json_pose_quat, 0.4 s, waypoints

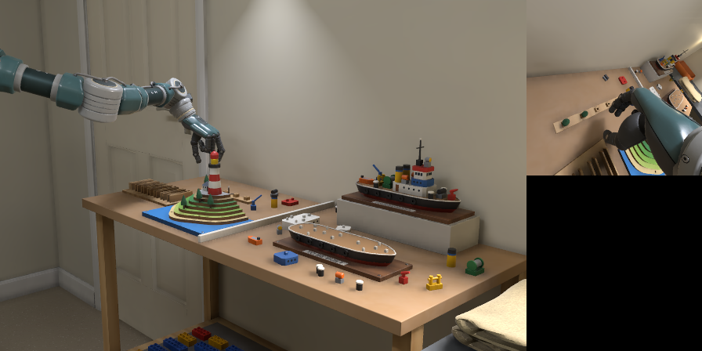R 632 -470 917, 1 4 -100, 36 -93 -3, 35, tips 15 22 124, 24 72 125, 7 72 126, -10 40 66, -21 40 59. Base. Camera -860 -1632 1279, 82 53 -21, 54 -84 0
{"arm": {"position": [0.632, -0.470, 0.917], "rotation": [0.016, -0.983, -0.182, -0.010], "gripper": 0.035, "thumb": [0.015, 0.022, 0.124], "index": [0.024, 0.072, 0.125], "middle": [0.007, 0.072, 0.126], "ring": [-0.010, 0.040, 0.066], "little": [-0.021, 0.040, 0.059]}, "base": [0.000, 0.000, 0.000]}

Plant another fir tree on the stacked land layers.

{"arm": {"position": [0.679, -0.466, 0.891], "rotation": [0.003, -0.966, -0.259, -0.012], "thumb": [0.015, 0.021, 0.124], "index": [0.024, 0.071, 0.125], "middle": [0.007, 0.072, 0.125], "ring": [-0.010, 0.040, 0.065], "little": [-0.022, 0.040, 0.058]}, "base": [0.000, 0.001, 0.000]}
